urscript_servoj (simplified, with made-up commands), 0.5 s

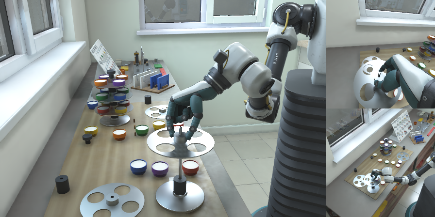R joints 38 6 93 -32 -96 85, 585 -370 199, 50 0 -87, 1 -100 0, 15, tips 15 24 124, 15 64 126, 7 45 63, -10 43 56, -22 42 51. Torso joints 316. Base. Camera 1164 -142 504, -84 -40 -36, -42 91 -1
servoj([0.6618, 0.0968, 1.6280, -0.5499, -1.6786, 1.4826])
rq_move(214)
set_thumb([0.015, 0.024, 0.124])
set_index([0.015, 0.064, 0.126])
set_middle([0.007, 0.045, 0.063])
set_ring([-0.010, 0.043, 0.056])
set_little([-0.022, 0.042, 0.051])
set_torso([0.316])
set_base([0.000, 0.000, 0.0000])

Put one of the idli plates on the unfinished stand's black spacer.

servoj([0.5172, 0.0887, 1.5265, -0.5595, -1.4804, 1.6263])
rq_move(255)
set_thumb([0.017, 0.045, 0.119])
set_index([0.019, 0.043, 0.118])
set_ring([-0.011, 0.043, 0.056])
set_base([0.000, 0.000, 0.0002])
